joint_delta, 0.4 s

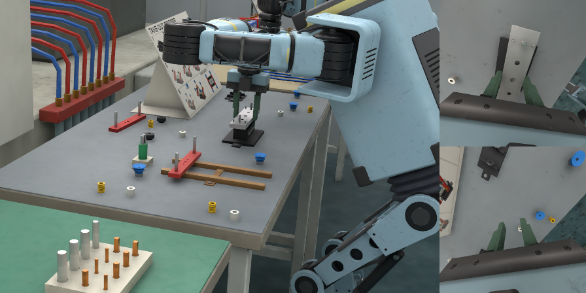R joints 136 48 -101 117 -80 86 -80, 452 -207 136, 0 1 -100, -54 -84 0, 31. L joints 122 32 -96 131 88 -86 24, 355 100 68, 0 1 -100, -96 -27 0, 44. Torso joints 367. Base. Camera -472 1680 581, 47 -82 -32, -86 -51 6

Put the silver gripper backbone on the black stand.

L494502496500491505499486 B500500500
